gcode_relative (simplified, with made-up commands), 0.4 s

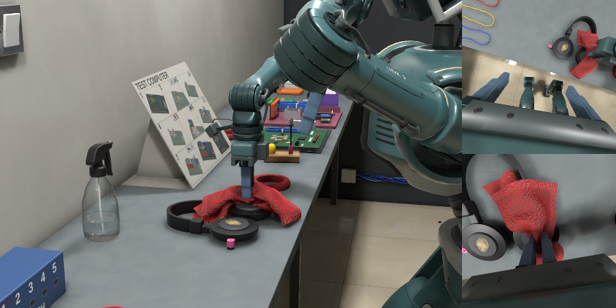R 393 -138 55, -1 1 -100, -15 -99 0, 11. L 272 103 269, 31 -2 -95, -9 -100 0, 110. Base. Camera 303 1245 510, 9 -96 -26, -100 -9 -1

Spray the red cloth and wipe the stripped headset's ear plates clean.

T1 G91 G1 X-11.0 Y9.0 Z0.0 A0.0 B0.0 C0.0 S5.8
